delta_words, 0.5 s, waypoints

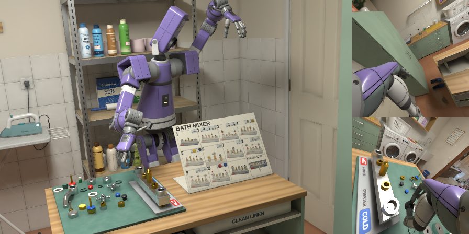R -248 598 1574, 0 100 0, -40 0 -92, 9, tips 18 30 107, 18 63 108, 6 45 63, -10 43 55. L 317 88 2165, 0 100 0, -63 0 78, 96, tips 15 12 123, 21 -106 124, 4 -106 125, -13 -107 122. Base. Camera 704, -2 24 97, 100 7 0

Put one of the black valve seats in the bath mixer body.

R right 42 down 7 near 4 ccw 3 close 3t500501498i501497499m500500503r500499503 L right 0 tipaway 0 B500500500
